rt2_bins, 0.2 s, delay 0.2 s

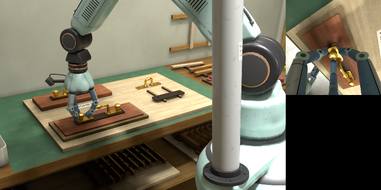R 484 146 68, 0 0 -100, 34 -94 0, 30, tips 0 -23 146, 20 12 146, -20 12 146. Base. Camera -360 732 575, 63 -66 -40, -72 -70 2

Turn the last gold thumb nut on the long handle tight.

0 128 128 128 128 128 128 215 128 131 128 125 127 128 131 126 128 128 128 128
